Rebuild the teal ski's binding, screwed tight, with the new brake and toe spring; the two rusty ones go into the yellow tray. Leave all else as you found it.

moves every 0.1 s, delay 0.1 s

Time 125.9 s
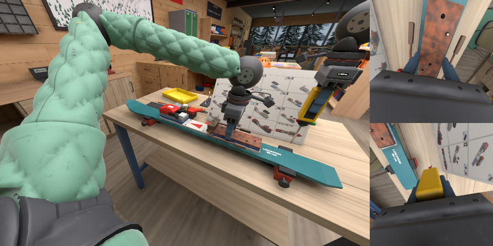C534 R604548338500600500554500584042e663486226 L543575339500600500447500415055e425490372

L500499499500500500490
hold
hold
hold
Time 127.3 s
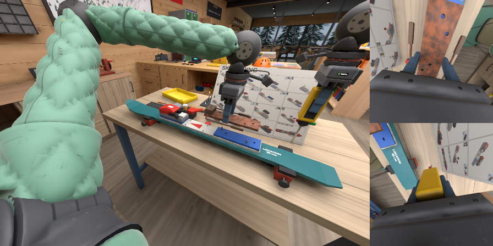C534 R604548338500600500554500584042e663486226 L538558350500600500445500417055e412490369

L481472547501502500500e480512500
L480474548501503501500e483513501
L480477548501503501500e486512501
L481479547501503500500e489510501
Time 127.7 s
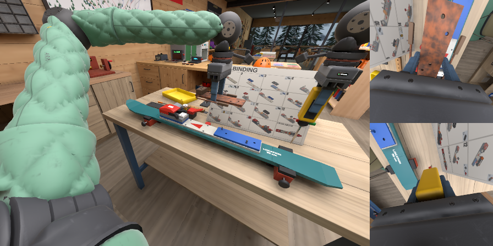C534 R604548338500600500554500584042e663486226 L530547370500600499441500419055e403495368

L480479548e491510502
L480481549501502500500
L479483550501503501500
L480484551501503501500
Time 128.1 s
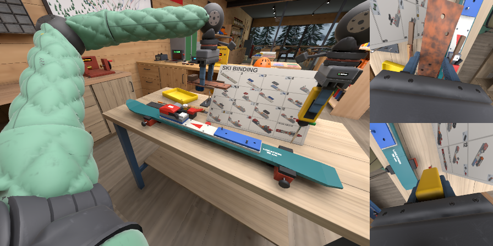C534 R604548338500600500554500584042e663486226 L521539391501600500438500421055e397498367

L480485551501503500500e502508505
L480487551501503500500e503507505
L479490551501503500500e506496501
L479491550501503501500e509493501
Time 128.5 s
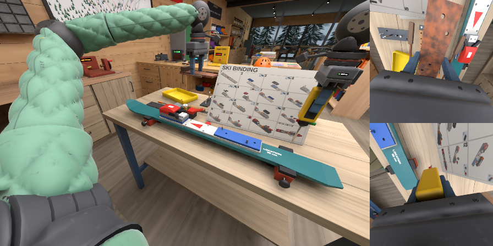C534 R604548338500600500554500584042e663486225 L512534414501600499435500424055e396499367

L480492550501502501500
L480496551501502500500
L479500553501503500500
L479504553501503500500e519497507
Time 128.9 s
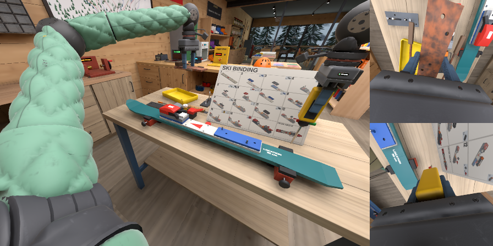C534 R604548338500600500554500584042e663486225 L503532436500600499432500427055e398500368

L480508551501503500500e521497508
L481512550502503500500
L482519547502503501500
L483528543501502501500
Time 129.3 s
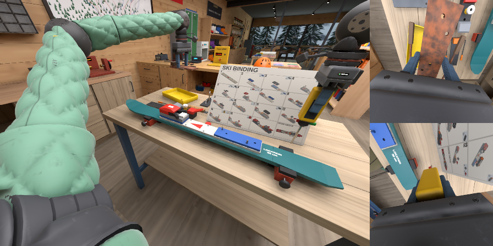C534 R604548337500600500554500584042e663486225 L494537458501600499429500430055e404501371

L485536539501502500500
L488542531
L491547523501501500500
L495549514501501501500e513517512
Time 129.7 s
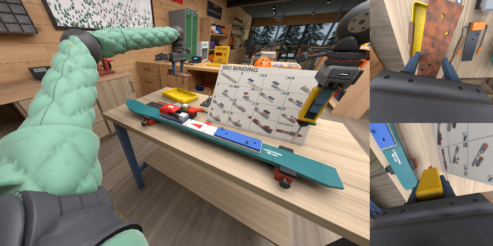C534 R604548337500600500554500584042e663486225 L487554474501600499427500432055e407508375

L498548508e512512509
L500535503e510510507
L500520499e509508506
L500507498
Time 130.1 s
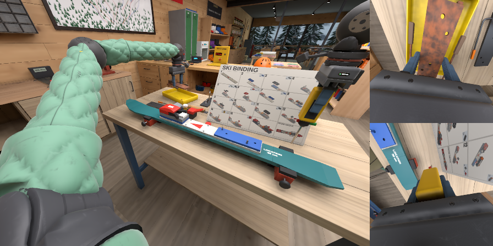C534 R604548337500600500554500584042e663486224 L486572477500600500426500432055e407512377

hold
hold
hold
hold
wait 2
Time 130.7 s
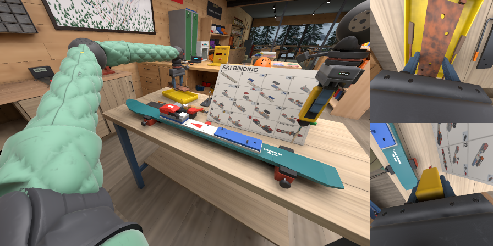C534 R604548337500600500554500584042e663486225 L486574477500600500426500432055e407512377

L501496498
hold
L500497498
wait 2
L500507498
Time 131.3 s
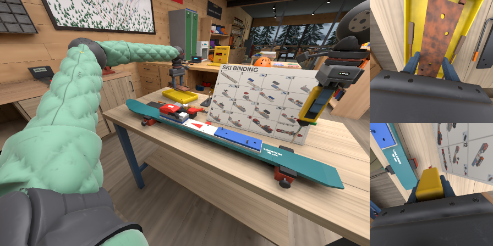C534 R604548337500600500554500584042e663486225 L486573477500600500426500432055e407511377

L499519498500500499500
L499532498e509506506
L499537499e511505506
L500529499
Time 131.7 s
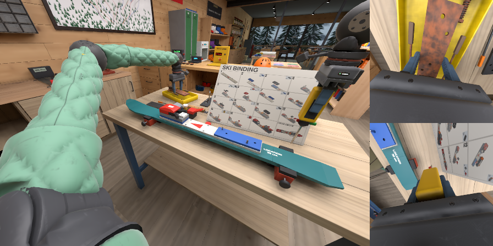C534 R604548337500600500554500584042e663486225 L486586477501600500426500432055e407513378

L500516498
L500504498
hold
hold
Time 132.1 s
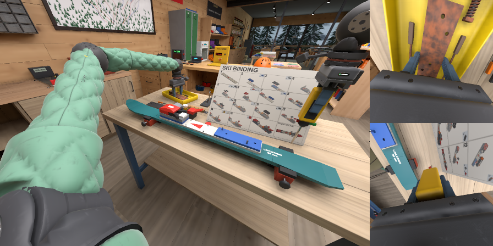C534 R604548337500600500554500584042e663486225 L485591477501600500426500432055e407515378

hold
L500499499501500500511
hold
hold
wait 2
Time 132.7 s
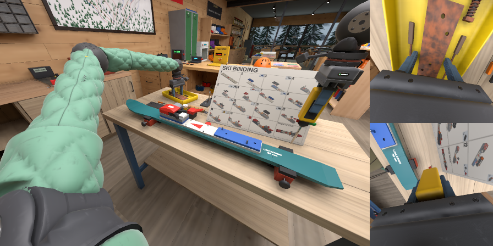C534 R604548337500600500554500584042e663486225 L485591477501600500426501432066e407515378

hold
L500488498
L500477498500498500500
L499469495500492500500
L496468490500484500500
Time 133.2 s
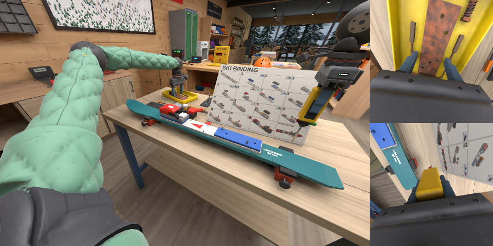C534 R604548337500600500554500584042e663486225 L485586477501600500428501431066e406512377

L493471485500472500500
L490478482500463500500
L489482480499459500500
L489485480499458500500
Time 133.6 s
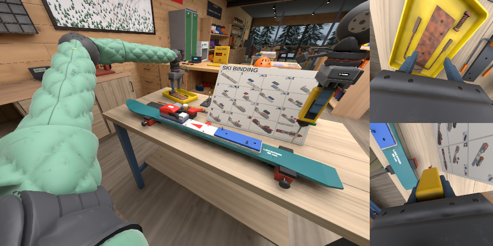C534 R604548337500600500554500584042e663486225 L482576471501600501465501406066e400506372

L490486480499459500500
L490487479500459500500
L489488479500458500500
L489488479499458500500
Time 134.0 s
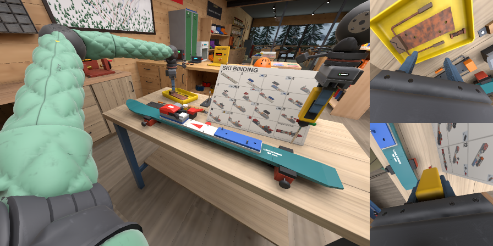C534 R604548337500600500554500584042e663486225 L478571463501600501526501403066e393501366

L490488480499458500500
L490489480499459500500
L489490479500458500500
L489491480500459500500
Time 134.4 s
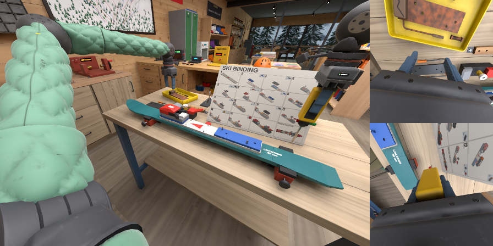C534 R604548337500600500554500584042e663486225 L473567455501600500578500437066e387496359

L490491480499459500500
L490491479499458500500
L490492479499458500500
L489492479500458500500
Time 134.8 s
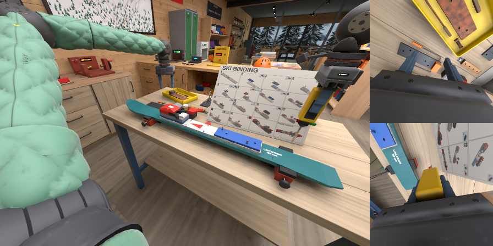C534 R604548337500600500554500584042e664486225 L469564447500600500600500493066e382491353

L489494479500458500500
L490494480499459500500
L490496480499458500500e502484488
L490498480500459500500e502483487
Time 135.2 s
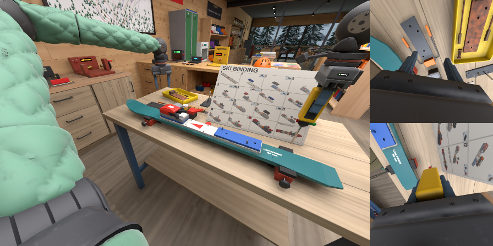C534 R604548338500600500554500584042e664486225 L464562439501600500585500553066e378485345

L491503482500464500500
L492509485500471500500
L496513491500484500500
L499512496
